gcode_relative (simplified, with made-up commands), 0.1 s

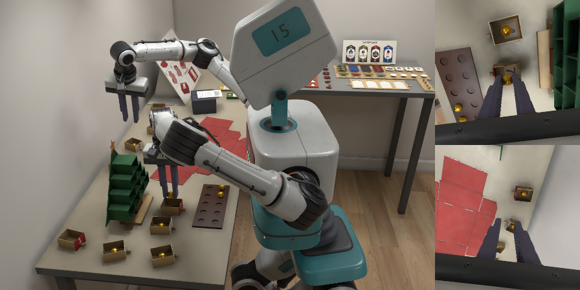R 525 -305 1017, 7 -27 -96, 98 -16 12, 26. L 386 -60 869, 0 0 -100, 98 -17 0, 21. Base. Camera 255 989 1649, -2 -86 -50, -100 4 -3

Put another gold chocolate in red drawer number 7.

T2 G91 G1 X-0.1 Y-0.2 Z-11.5 A0.0 B0.0 C0.0 S19.0
